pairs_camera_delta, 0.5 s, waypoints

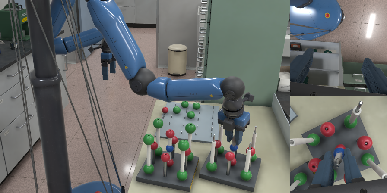R 314 149 1203, 18 79 59, 77 26 -58, 23. L -186 -116 1772, 0 91 40, 27 -39 88, 94. Base. Camera 761, 0 -91 -41

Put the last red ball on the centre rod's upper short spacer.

R: position x=-6 y=-71 z=-17 rotation rx=+1.8 ry=+1.6 rz=-1.3 | base forward=+0 left=+0 turn_left=+0.0
